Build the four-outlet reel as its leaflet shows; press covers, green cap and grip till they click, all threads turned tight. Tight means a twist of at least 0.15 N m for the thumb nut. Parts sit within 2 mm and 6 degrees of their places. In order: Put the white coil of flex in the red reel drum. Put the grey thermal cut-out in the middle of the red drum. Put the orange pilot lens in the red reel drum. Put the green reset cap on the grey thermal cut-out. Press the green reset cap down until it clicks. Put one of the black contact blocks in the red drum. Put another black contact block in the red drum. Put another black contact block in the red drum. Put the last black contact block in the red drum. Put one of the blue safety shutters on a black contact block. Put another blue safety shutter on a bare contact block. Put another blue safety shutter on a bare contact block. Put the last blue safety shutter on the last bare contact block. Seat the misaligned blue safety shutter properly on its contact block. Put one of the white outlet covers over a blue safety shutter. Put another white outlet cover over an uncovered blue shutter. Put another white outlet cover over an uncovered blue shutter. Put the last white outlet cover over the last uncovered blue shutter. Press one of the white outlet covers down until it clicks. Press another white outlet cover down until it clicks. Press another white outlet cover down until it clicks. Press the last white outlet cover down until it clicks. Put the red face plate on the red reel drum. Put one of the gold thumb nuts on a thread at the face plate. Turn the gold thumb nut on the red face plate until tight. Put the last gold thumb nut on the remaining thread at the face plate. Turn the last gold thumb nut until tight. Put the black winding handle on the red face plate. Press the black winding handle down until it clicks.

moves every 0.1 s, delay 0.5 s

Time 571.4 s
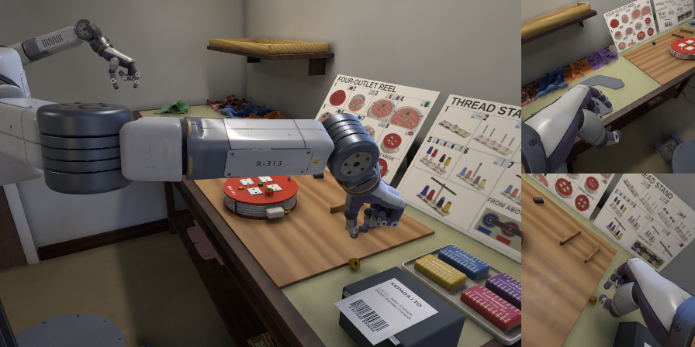C523 R550588383494599511584499555011t515527624i516564625m506543574r490540565l479539559e454534348 L382550567510593464405498469027t515486624i521423625m506466576r491468567l480466561e277530563

hold
hold
hold
R495506504499501499500
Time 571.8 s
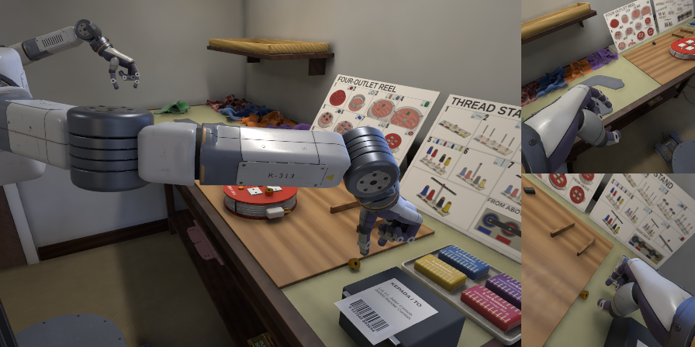C523 R552590380493599511584500555018t515524624i515570625m506544574r490540566l478539560e456535352 L382550567510593464405498469027t515486624i521423625m506466576r491468567l480466561e277530563

R491511508497502498500
R486517511495503497500
R486518513495504496500
R489518510
